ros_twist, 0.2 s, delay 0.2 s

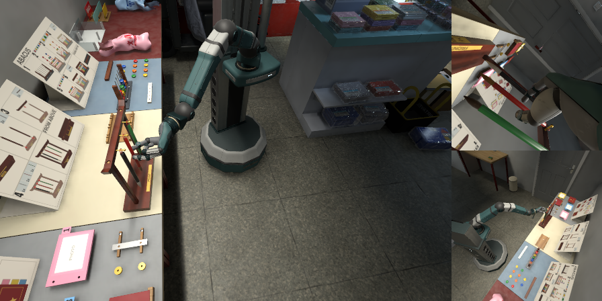R 475 -725 986, -8 -100 2, 100 -8 5, 11, tips 15 29 124, 19 65 126, 7 45 63. Base. Camera 984 -695 1576, -51 32 -80, 49 87 4

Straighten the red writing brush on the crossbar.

twist: {linear: {x: 0.044, y: 0.133, z: 0.000}, angular: {x: 0.00, y: 0.00, z: 0.16}}
gripper: {position: 0.011}
thumb: {thumb_x: 0.000, thumb_y: 0.000, thumb_z: 0.000}
index: {index_x: 0.000, index_y: 0.000, index_z: 0.000}
middle: {middle_x: 0.000, middle_y: 0.000, middle_z: 0.000}
cmd_vel: {linear: {x: 0.000, y: 0.000}, angular: {z: 0.00}}
